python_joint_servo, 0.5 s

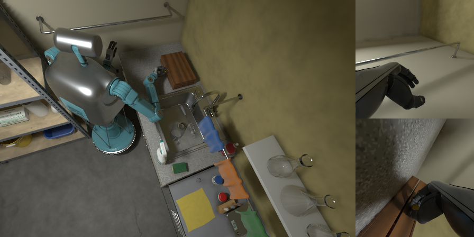R joints 12 46 -31 123 -24 -52 -12, 524 -308 65, 73 -63 -27, 66 76 -1, 5, tips 12 36 124, 22 54 124, 3 57 123. L joints -6 4 -41 124 63 46 -92, 427 98 192, 97 21 -11, -11 -2 -99, 34, tips 15 -22 124, 21 -71 126, 4 -71 126. Torso joints 341. Base. Camera -371 -678 1278, 42 6 -91, 45 -88 15
right.servo_j([0.214, 0.805, -0.549, 2.143, -0.421, -0.901, -0.214])
right.gripper.move(0.005)
right.move_thumb(0.012, 0.036, 0.124)
right.move_index(0.022, 0.054, 0.124)
right.move_middle(0.003, 0.057, 0.123)
left.servo_j([-0.100, 0.068, -0.717, 2.156, 1.100, 0.800, -1.614])
left.gripper.move(0.034)
left.move_thumb(0.015, -0.022, 0.124)
left.move_index(0.021, -0.071, 0.126)
left.move_middle(0.004, -0.071, 0.126)
torso.move(0.341)
base.move(0.000, 0.000, 0.000)

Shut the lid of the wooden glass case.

right.servo_j([0.215, 0.798, -0.549, 2.134, -0.417, -0.905, -0.211])
right.gripper.move(0.000)
right.move_thumb(0.018, 0.059, 0.114)
right.move_index(0.020, 0.043, 0.119)
right.move_middle(0.004, 0.051, 0.122)
left.servo_j([-0.099, 0.067, -0.716, 2.155, 1.101, 0.800, -1.615])
left.move_thumb(0.015, -0.023, 0.124)
left.move_middle(0.004, -0.070, 0.126)
